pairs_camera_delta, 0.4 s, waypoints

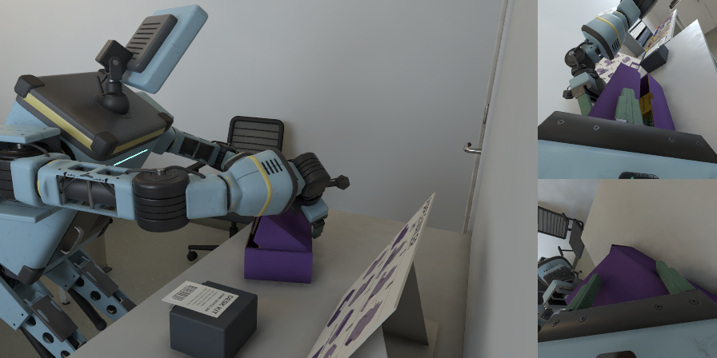R 90 94 1105, 3 50 87, 48 75 -45, 96. L -30 58 1126, 12 29 -95, -52 83 19, 0. Base. Camera 510, 4 -96 -29

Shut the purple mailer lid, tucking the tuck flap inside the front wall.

R: position x=-1 y=+0 z=+1 rotation rx=+0.2 ry=-0.2 rz=+0.4 grip=-1 | L: position x=+9 y=+4 z=-4 rotation rx=+2.0 ry=+3.4 rz=-12.8 | base forward=+0 left=+0 turn_left=+0.0
